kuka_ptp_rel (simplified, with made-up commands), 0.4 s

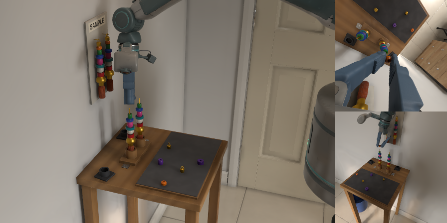R joints -12 62 62 15 62 -29, 698 203 1026, -13 21 -97, -53 81 24, 14. Torso joints 364. Base. Camera -44 1178 1609, 47 -76 -45, -85 -53 1

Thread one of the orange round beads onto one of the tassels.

PTP_REL {A1 -0.05, A2 1.89, A3 -0.39, A4 0.23, A5 -1.47, A6 -0.41}
GRIP(11.3)
